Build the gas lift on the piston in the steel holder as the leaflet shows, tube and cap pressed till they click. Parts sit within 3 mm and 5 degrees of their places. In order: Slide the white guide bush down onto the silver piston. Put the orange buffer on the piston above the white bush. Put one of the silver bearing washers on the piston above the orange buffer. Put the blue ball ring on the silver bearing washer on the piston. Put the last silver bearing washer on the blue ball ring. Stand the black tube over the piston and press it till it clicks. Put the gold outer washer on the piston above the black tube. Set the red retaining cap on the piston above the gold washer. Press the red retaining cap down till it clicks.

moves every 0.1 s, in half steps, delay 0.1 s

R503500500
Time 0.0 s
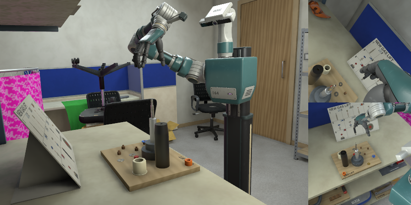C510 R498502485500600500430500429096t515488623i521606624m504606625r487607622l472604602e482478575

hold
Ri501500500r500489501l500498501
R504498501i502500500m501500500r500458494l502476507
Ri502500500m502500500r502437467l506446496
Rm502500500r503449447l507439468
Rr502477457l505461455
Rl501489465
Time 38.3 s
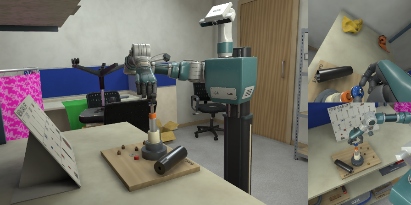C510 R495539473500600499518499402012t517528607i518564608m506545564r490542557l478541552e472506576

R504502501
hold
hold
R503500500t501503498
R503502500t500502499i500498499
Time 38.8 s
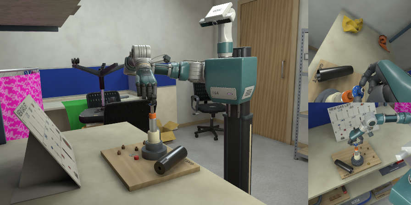C510 R495540473500600499518499402012t517528607i518564608m506545564r490542557l478541552e472506576

Rt500499500i500501500
R503498500
R503482500t500497500i500502500
R503466500t499495500i499506500m500499503r500500502l500500502
R492466504500504500500t499497500m500499505r500499504
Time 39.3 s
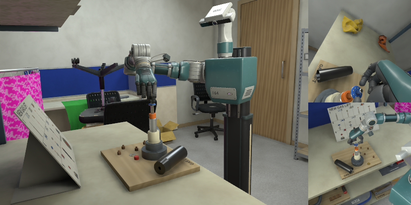C510 R495538473500600499518499402015t517526607i518566608m506545564r490542557l478541552e472506575

R476482506500510500500i499503499m500499507l501497503
R460512511500518500500m500500506l500499503e500500526
R453542513500528500500t500501499m500500504r500500502l500500503
R454570511500540500500m500500503r500500502l500500503
R463588511502550501500r500500502
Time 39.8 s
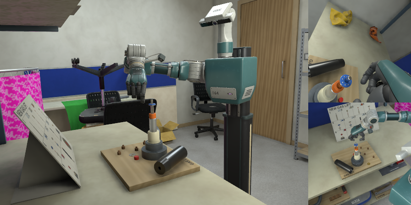C510 R485541475500600499501499400018t517524607i517570607m506544573r490541562l478540557e472505579

R470596508502556501500r500500502
R475600508499556502500r500500502l500500501
R479600506499554502500
R483596504500552500500l501500501e497532485
R490584502500540500500r500499501e498528480
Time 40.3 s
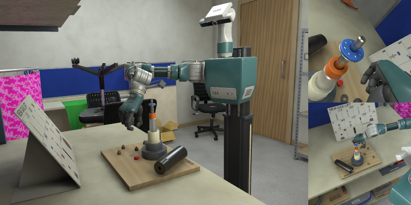C510 R477567477500600499452499412018t517524606i517570607m506544574r490541565l478539559e471514581

R493570502500528503500e498528483
R497550503500518503500r500499501
R502532501500512500500
R503514500
hold
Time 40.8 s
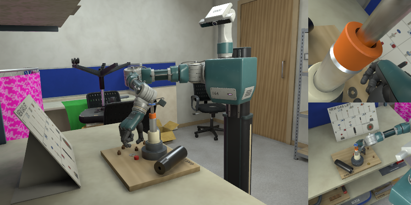C510 R475582478499600499435499424018t517524606i517570607m506544574r490540566l479539559e471520577

hold
hold
R494516495
R489532491
R492536494
R500530497
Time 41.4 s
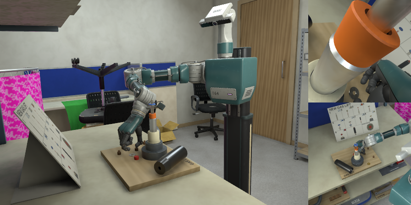C510 R473586477499600499435499424018t517524606i517570607m506544574r490540566l479539559e471522576

R503522500
R503514500
hold
hold
Rt500502500i500498500
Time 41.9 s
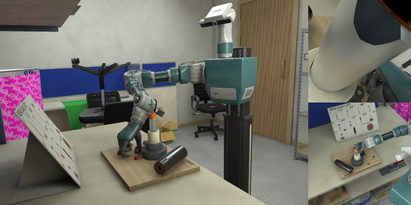C510 R473591476499600499435499424018t517524606i517570607m506544574r490540566l479539559e471525575

Rt501505500i501496500
hold
Ri501496500
Ri500496500
R503500500i500496500
Rt500499500i499500500
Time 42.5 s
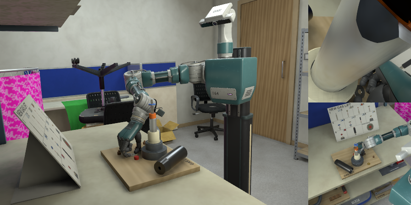C510 R473591476499600499435499424011t517528606i518565607m506544574r490540566l479539559e471525575

Rt500500499i500499499m500500499r500500499
Rt500502499i500497499m500500497r500500497l500500497
Rt500503499i500496499
Rm500500497r500500497
Rt500503499m500500497r500500497l500500498
Rm500500497r500500497l501501498
